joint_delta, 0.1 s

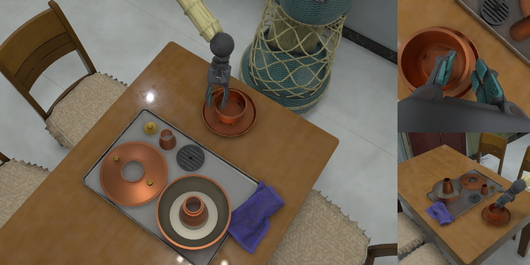R joints 131 63 41 123 72 53 63, 711 -331 868, 50 5 -87, 3 -100 -4, 46. Torso joints 521. Camera 1433 -250 2181, -40 -8 -91, -21 98 0

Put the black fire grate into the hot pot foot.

R502500501499504501498500
